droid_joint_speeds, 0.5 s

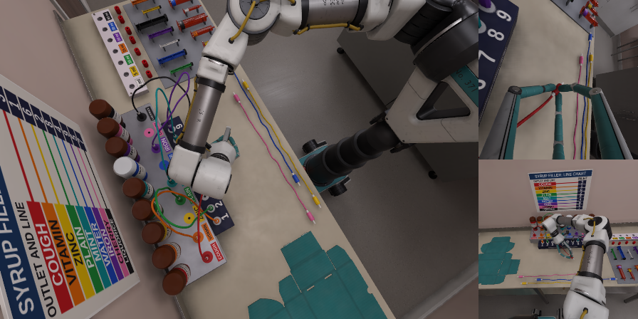R joints 94 26 -118 72 -85 107 55, 485 -258 59, -41 -52 -75, -91 30 29, 9, tips 0 -13 199, 6 3 198, -11 7 200. Torso joints 394. Base. Camera 624 -16 784, -18 -20 -96, -88 48 7

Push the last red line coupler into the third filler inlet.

[0.24, 0.43, 0.29, 0.88, -0.46, -0.80, 1.33, 1.00, -0.002, 0.011, -0.005, -0.009, -0.007, -0.003, 0.008, -0.008, -0.005, 0.000, 0.000, 0.000, 0.000]
